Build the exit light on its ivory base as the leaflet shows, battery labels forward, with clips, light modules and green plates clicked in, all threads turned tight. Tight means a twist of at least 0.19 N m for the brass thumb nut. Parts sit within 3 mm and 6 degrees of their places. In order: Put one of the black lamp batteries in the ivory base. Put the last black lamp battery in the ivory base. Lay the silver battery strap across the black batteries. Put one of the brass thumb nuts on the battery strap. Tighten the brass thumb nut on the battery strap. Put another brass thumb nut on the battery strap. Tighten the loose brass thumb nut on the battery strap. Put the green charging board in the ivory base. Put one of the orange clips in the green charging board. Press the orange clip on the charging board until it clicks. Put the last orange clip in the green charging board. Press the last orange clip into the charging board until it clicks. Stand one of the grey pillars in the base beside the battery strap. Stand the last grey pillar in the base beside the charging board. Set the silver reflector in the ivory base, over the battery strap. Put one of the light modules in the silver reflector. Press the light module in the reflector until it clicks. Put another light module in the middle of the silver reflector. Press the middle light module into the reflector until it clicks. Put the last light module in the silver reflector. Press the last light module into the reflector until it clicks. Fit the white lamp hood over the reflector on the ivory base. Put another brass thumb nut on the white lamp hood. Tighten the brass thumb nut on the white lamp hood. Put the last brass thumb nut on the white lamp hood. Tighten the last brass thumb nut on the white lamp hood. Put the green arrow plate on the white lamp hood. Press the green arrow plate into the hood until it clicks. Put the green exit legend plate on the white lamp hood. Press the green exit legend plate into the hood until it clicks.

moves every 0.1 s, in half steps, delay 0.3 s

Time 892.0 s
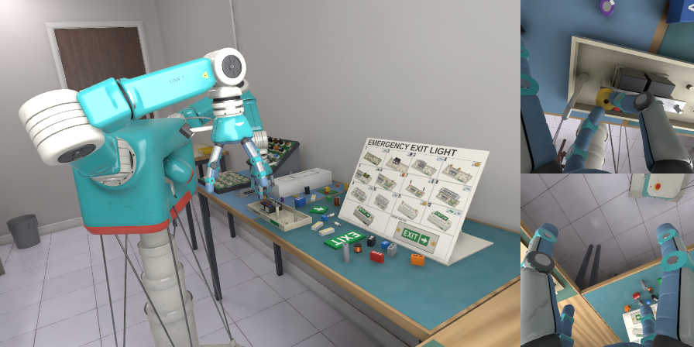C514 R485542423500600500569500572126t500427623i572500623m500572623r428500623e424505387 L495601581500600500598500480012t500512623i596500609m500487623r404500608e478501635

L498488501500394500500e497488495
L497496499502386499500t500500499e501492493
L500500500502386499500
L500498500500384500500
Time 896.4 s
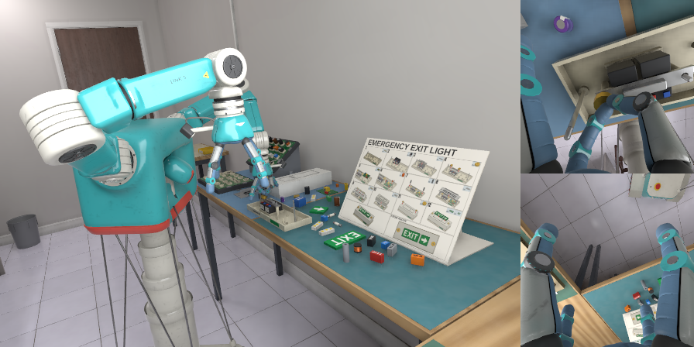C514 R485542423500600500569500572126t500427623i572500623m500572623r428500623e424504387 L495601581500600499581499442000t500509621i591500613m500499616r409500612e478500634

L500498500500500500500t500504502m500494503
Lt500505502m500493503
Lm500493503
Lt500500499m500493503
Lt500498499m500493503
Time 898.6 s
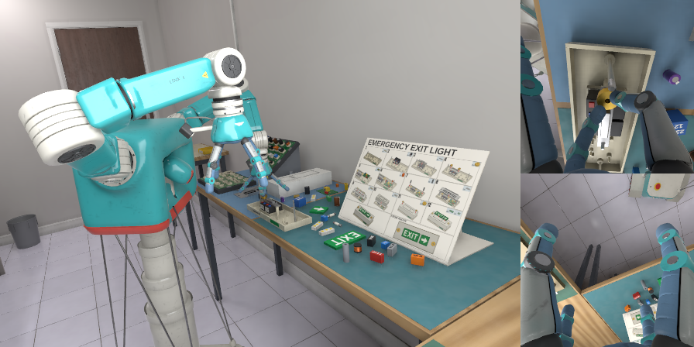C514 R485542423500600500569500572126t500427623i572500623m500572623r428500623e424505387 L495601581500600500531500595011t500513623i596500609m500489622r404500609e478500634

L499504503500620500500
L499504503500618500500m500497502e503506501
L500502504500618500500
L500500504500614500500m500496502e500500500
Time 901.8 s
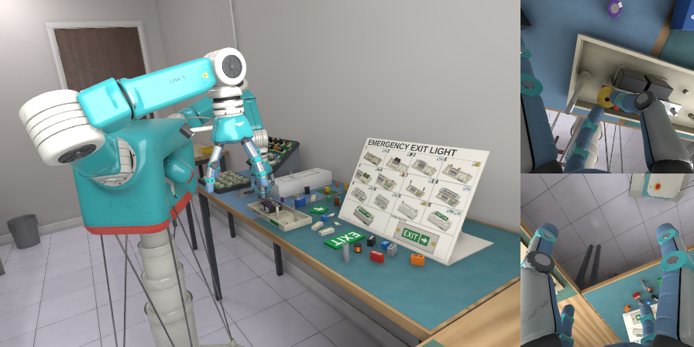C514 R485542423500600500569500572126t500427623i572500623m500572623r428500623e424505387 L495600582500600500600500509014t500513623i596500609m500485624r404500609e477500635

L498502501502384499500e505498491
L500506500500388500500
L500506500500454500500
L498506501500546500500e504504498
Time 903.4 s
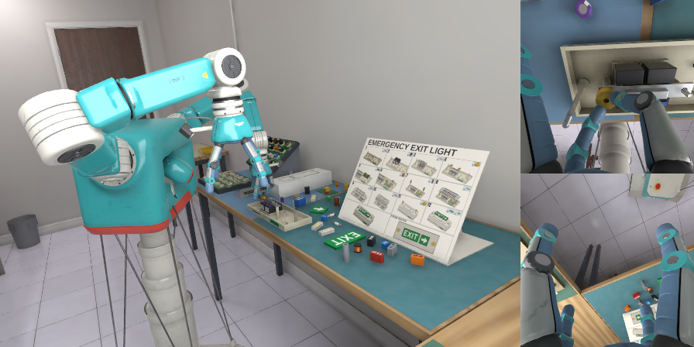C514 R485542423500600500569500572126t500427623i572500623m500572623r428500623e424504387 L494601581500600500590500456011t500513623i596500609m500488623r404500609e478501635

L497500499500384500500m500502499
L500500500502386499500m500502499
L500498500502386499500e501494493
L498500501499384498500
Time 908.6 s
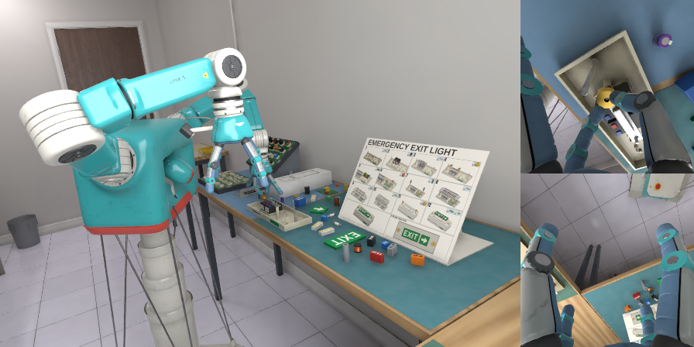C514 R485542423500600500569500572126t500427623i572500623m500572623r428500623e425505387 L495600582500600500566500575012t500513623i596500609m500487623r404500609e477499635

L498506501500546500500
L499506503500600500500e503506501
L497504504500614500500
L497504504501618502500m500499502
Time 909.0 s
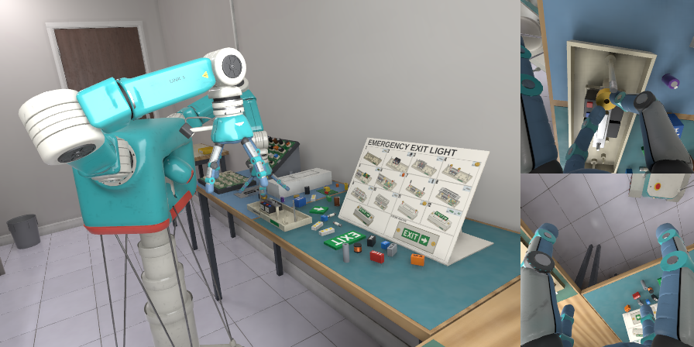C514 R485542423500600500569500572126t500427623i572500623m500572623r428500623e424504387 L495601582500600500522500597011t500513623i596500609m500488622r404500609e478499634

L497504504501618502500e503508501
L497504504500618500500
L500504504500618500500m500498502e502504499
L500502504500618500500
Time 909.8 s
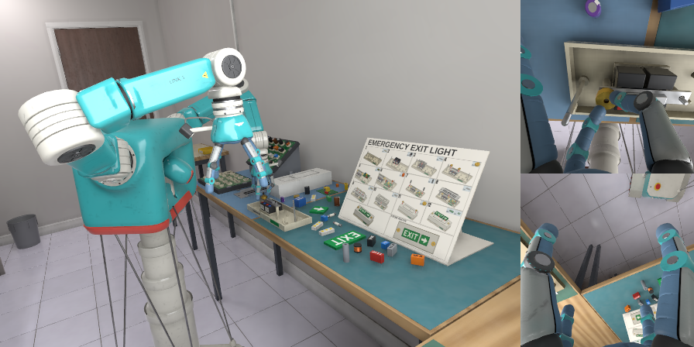C514 R485542423500600500569500572126t500427623i572500623m500572623r428500623e424504387 L495601582500600500594500465011t500513623i596500609m500489623r404500609e478501635

L497494499502388499500m500500499e500492496
L498498501501386497500m500501499
L500498500499386498500
L498500501500384500500e502496495
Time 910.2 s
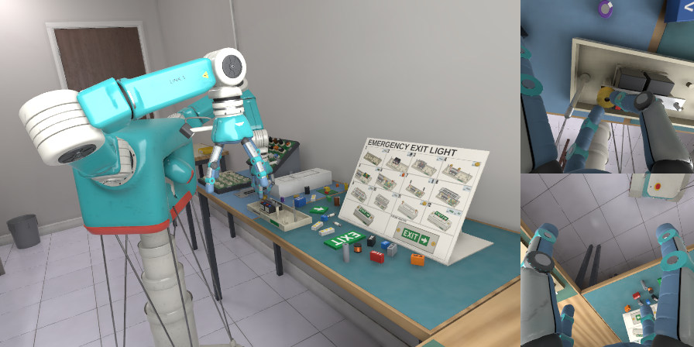C514 R485542423500600500569500572126t500427623i572500623m500572623r428500623e424505387 L495600582500600500600500499013t500513623i596500609m500486624r404500609e477500635

L498502501500384500500
L500502500502384499500
L498506501500388500500e504496489
L498506501500452500500
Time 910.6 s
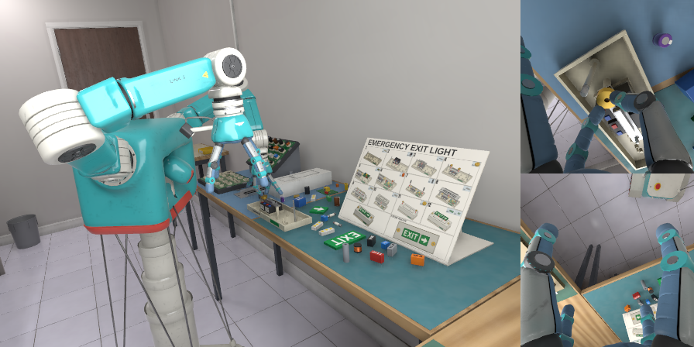C514 R485542423500600500569500572126t500427623i572500623m500572623r428500623e424504387 L495600582500600500566500575013t500513623i596500609m500487624r404500609e478499634

L500506500500546500500
L500506500500600500500
L497504504500614500500
L497504504501618502500e503506501
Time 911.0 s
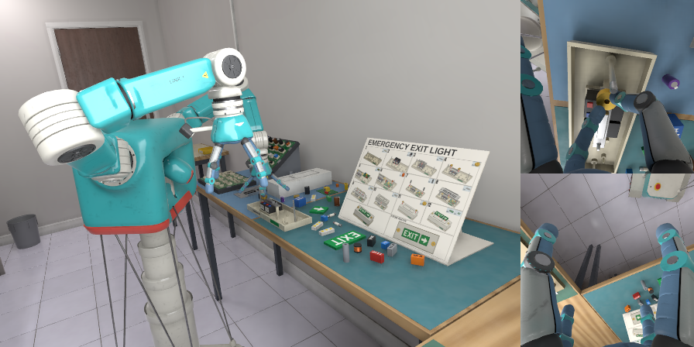C514 R485542423500600500569500572126t500427623i572500623m500572623r428500623e424504387 L495601582500600500531500595011t500513623i596500609m500489622r404500609e478499633

L497504504501620502500m500498502
L497504504500618500500m500497502
L498504505500618500500e502504499
L500502504500618500500m500496502
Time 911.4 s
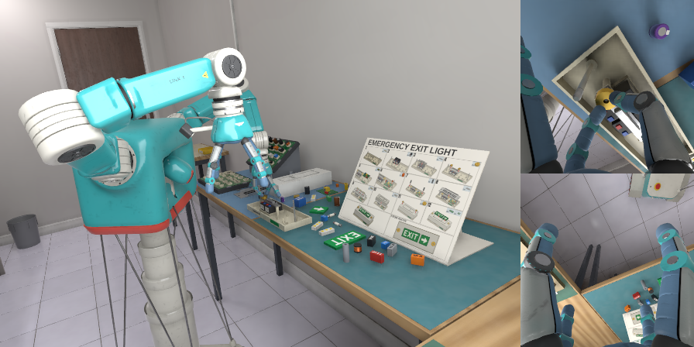C514 R485542423500600500569500572126t500427623i572500623m500572623r428500623e424504387 L495601581500600500587500549010t500512623i596500609m500489622r404500609e478500634

L500500504500614500500
L500494504500550500500
L499488503502456499500m500496502e496488500
L498488501502402499500e497486495
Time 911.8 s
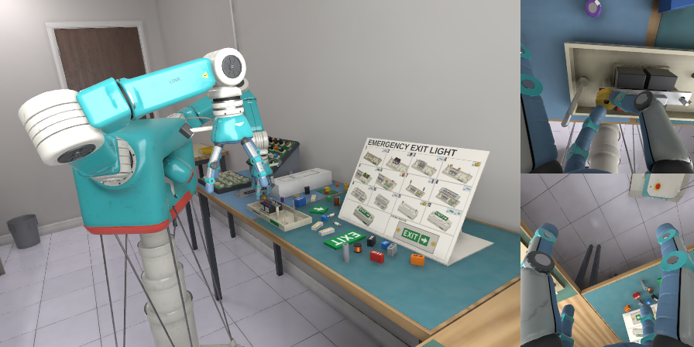C514 R485542423500600500569500572126t500427623i572500623m500572623r428500623e424504387 L495601582500600500594500465010t500512623i596500609m500489622r404500609e478500634

L497494499502388499500m500501500e500492496
L500498500499386498500m500502499
L500498500499384498500e500496496
L498498501500384500500e501502497
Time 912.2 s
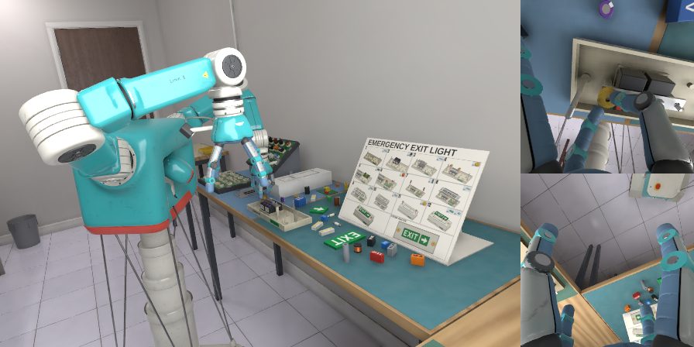C514 R485542423500600500569500572126t500427623i572500623m500572623r428500623e424504387 L495600582500600500600500509014t500513623i596500609m500485624r404500609e478499634

L497500499500386500500e502514508
L500504500500386500500
L498506501500388500500
L500506500502454499500
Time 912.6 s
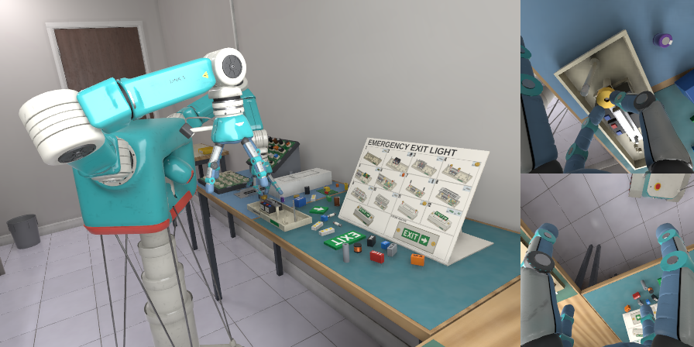C514 R485542423500600500569500572126t500427623i572500623m500572623r428500623e424504387 L495600582500600500566500575012t500513623i596500609m500487623r404500609e477498634

L498506501500546500500
L499506503500600500500e503504496
L497506504501614502500
L497504504501616502500m500498502
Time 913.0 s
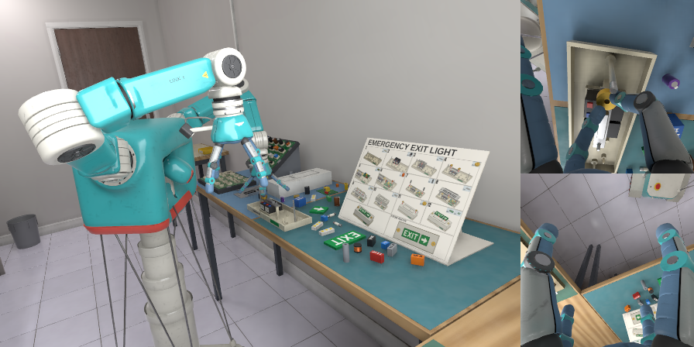C514 R485542423500600500569500572126t500427623i572500623m500572623r428500623e424504387 L495601582500600500523500597011t500513623i596500609m500489622r404500609e478501635

L497504504501618502500
L499506503500618500500e504504498
L500506504500616500500m500497502
L500506504500618500500
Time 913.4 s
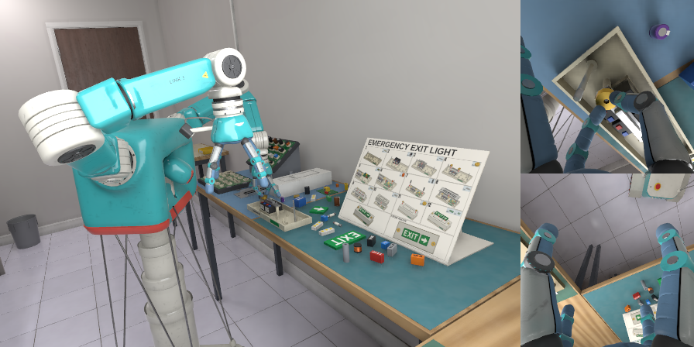C514 R485542423500600500569500572126t500427623i572500623m500572623r428500623e424505387 L495601582500600499587500549010t500513623i596500609m500489622r404500609e478501635

L500506504500616500500m500496503e502504499
L500506504500584500500
L502506504502538499500
L502506504m500495503
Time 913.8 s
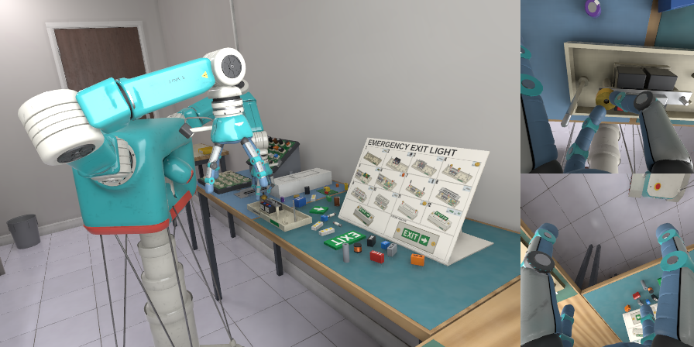C514 R485542423500600500569500572126t500427623i572500623m500572623r428500623e424504387 L495601582500600499594500465010t500512623i596500609m500489622r404500609e478502636

hold
L502506504500500500500
L502498504500466500500m500494503
L502488504500420500500
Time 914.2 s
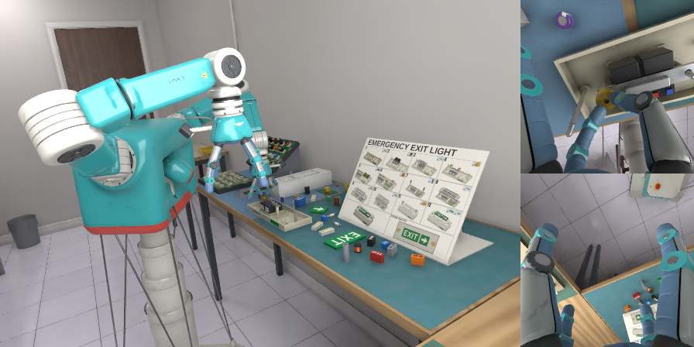C514 R485542423500600500569500572126t500427623i572500623m500572623r428500623e424505387 L494601582500600500581500442010t500513623i596500609m500489622r404500609e478502635

L499486503500394500500m500494503e494486501
L498492501501388497500m500499500
L498498501502384499500m500503498
L500498500500384500500
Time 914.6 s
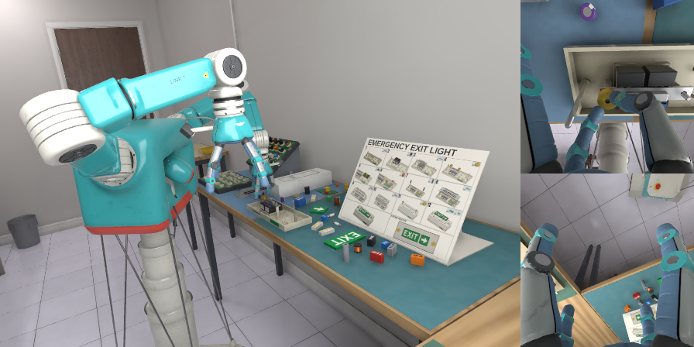C514 R485542423500600500569500572126t500427623i572500623m500572623r428500623e424505387 L495600582499600500597501477015t500513623i596500609m500484625r404500609e478502636

L500498500500386500500e502496495
L497500499502386499500
L497502499502386499500m500501500
L498506501500386500500e504500494
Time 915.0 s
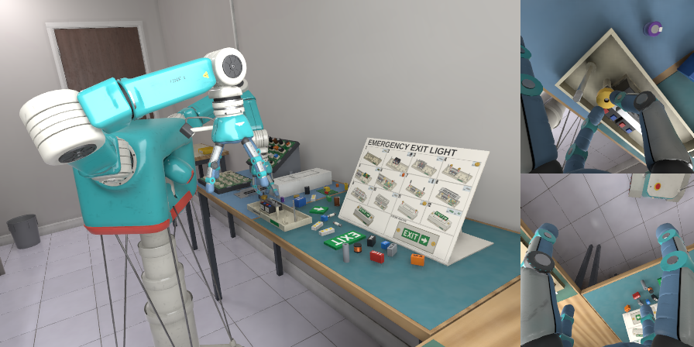C514 R485542423500600500569500572126t500427623i572500623m500572623r428500623e425505387 L495600582500600500580500559013t500513623i596500609m500486624r404500609e477500636

L501508502500454500500
L500506500500546500500
L498506501500600500500
L497504504500616500500e501506502
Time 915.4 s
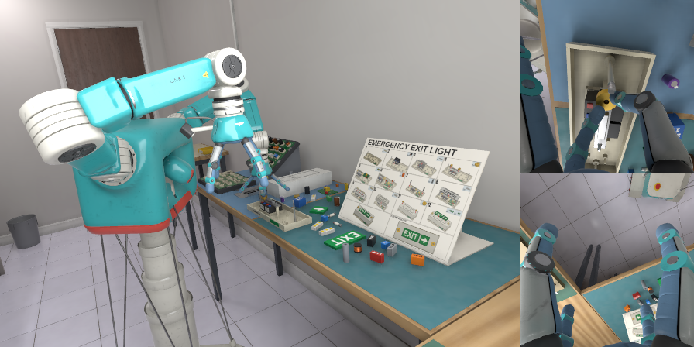C514 R485542423500600500569500572126t500427623i572500623m500572623r428500623e424504387 L495601582500600500514500599012t500513623i596500609m500487623r404500609e478500634

L497504504500618500500m500498501
L497504504500618500500
L498504505501618502500m500497502e502502499
L498504505501618502500m500496502
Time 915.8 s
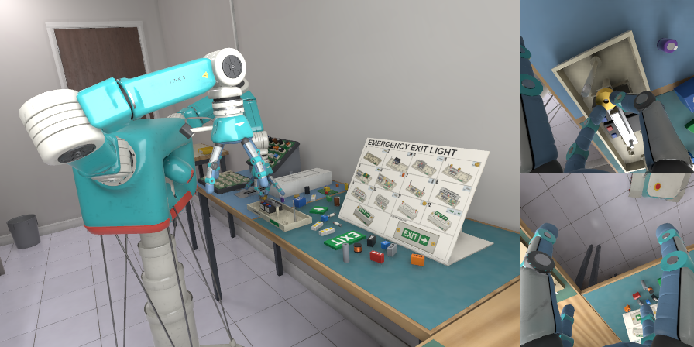C514 R485542423500600500569500572126t500427623i572500623m500572623r428500623e424504387 L495601582500600499575500567010t500513623i596500609m500489622r404500609e478501634

L499502503500618500500
L497498504500614500500m500495503e499500503
L497492504500550500500m500495503
L498486501500458500500m500495503
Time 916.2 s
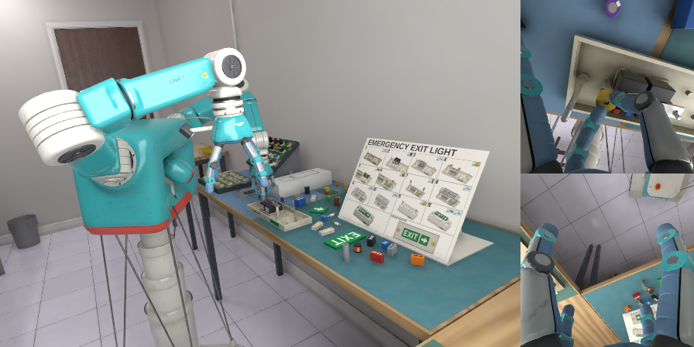C514 R485542423500600500569500572126t500427623i572500623m500572623r428500623e424505387 L495602582500600500597500476010t500512623i596500609m500489622r404500609e478502635

L500488500501402497500
L498494501502388499500m500501499e500494496
L498498501500386500500
L500498500500384500500m500502499e502494495
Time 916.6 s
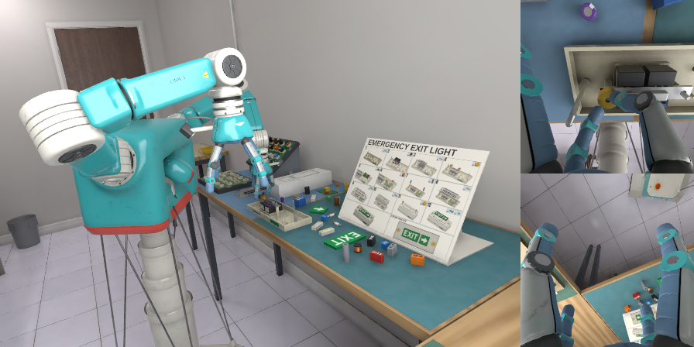C514 R485542423500600500569500572126t500427623i572500623m500572623r428500623e425505387 L495600582500600500597500478014t500513623i596500609m500485625r404500609e477501636

L498500501500384500500
L499500498502384499500
L497504499502384499500e505498491
L500506500500388500500
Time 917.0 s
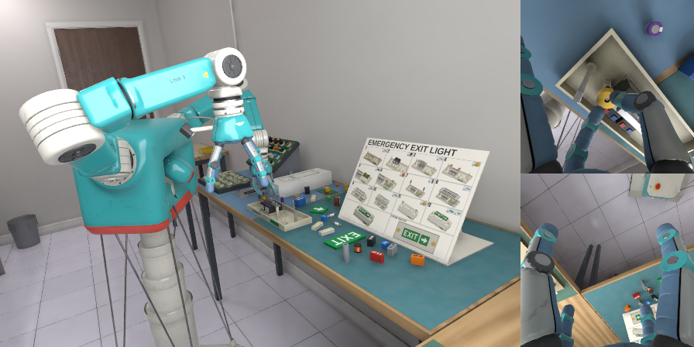C514 R485542423500600500569500572126t500427623i572500623m500572623r428500623e424504387 L495600582500600500574500568013t500513623i596500609m500487624r404500609e477499635

L498506501500456500500
L498506501500546500500e504506498
L499506503500600500500
L497506504500616500500e502506499
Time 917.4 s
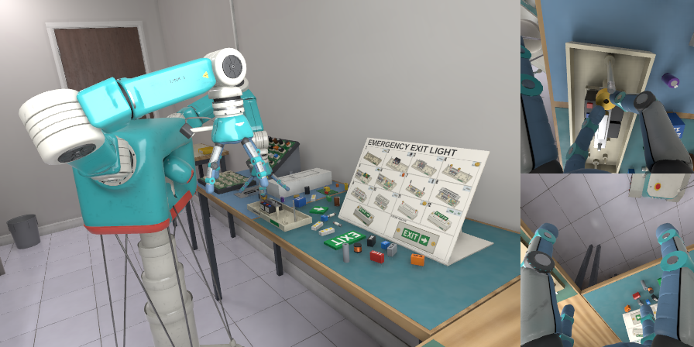C514 R485542423500600500569500572126t500427623i572500623m500572623r428500623e424504387 L495601582500600500514500599012t500513623i596500609m500488623r404500609e478499634

L495504504500618500500
L496504506503618501500
L498504505501618502500m500497502e504506498
L498504505500618500500
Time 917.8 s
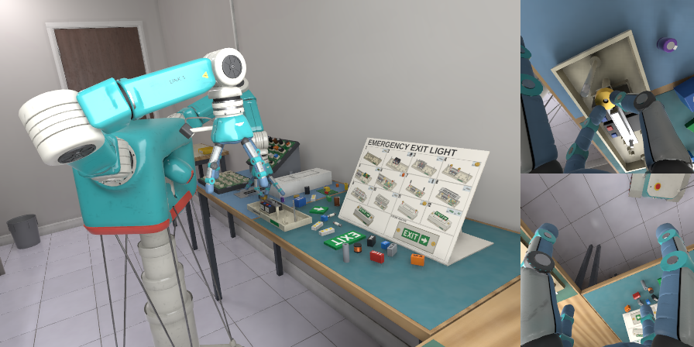C514 R485542423500600500569500572126t500427623i572500623m500572623r428500623e424505387 L495601582500600499575500566011t500513623i596500609m500489622r404500609e478500634

L498502505500616500500m500496502
L500500504502614499500
L500494504502550499500e498496501
L499486503500458500500m500495503
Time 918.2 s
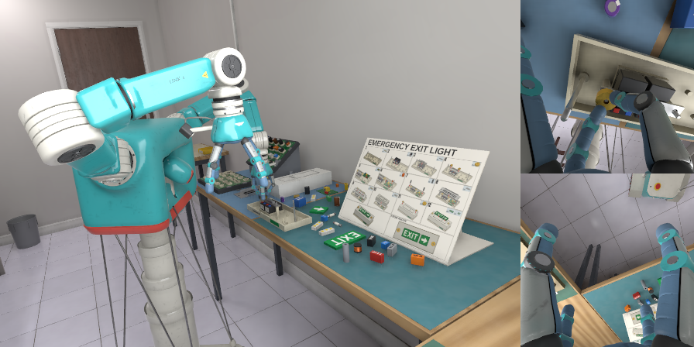C514 R485542423500600500569500572126t500427623i572500623m500572623r428500623e424504387 L495601582500600499599500486010t500513623i596500609m500489622r404500609e478500634

L498488501500402500500m500498501e496488497
L498494501500386500500m500501500e499492494
L499498498502386499500m500502499
L500498500502386499500
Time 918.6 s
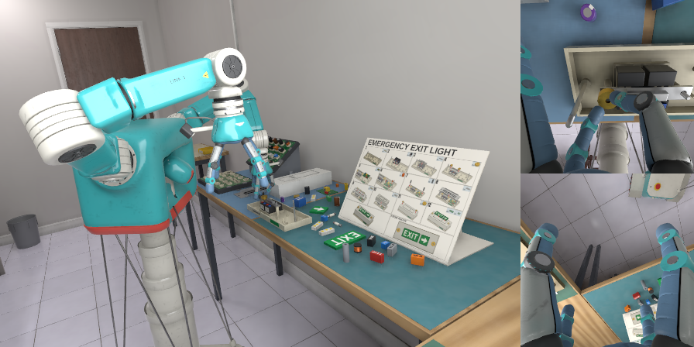C514 R485542423500600500569500572126t500427623i572500623m500572623r428500623e424504387 L495600582500600500597500477014t500513623i596500609m500485624r404500609e478500635

L498498501500384500500e500496496
L498500501500384500500
L500504500502386499500
L500506500502388499500
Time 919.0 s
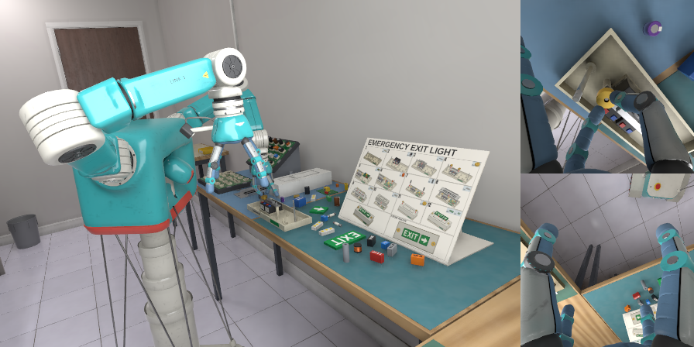C514 R485542423500600500569500572126t500427623i572500623m500572623r428500623e424505387 L495600582500600500581500559013t500513623i596500609m500487624r404500609e478499634

L497506499499452498500e505498491
L498506501499542498500
L498506501500596500500
L497504504501612502500
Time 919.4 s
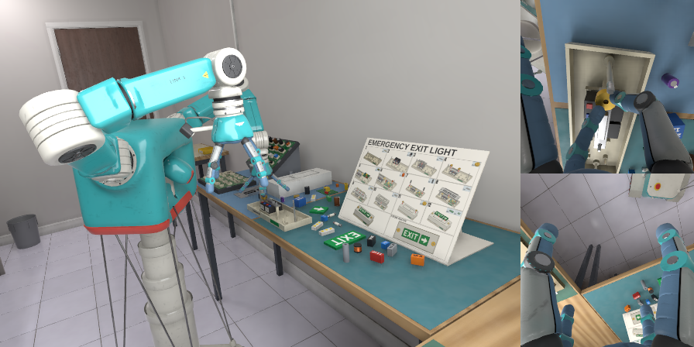C514 R485542423500600500569500572126t500427623i572500623m500572623r428500623e425505387 L495601582500600500514500599012t500513623i596500609m500488623r404500609e478499633

L497504504501614502500m500498501e503508501
L497504504501614502500
L498504505500614500500m500498502
L498504505500614500500m500497502e502504499
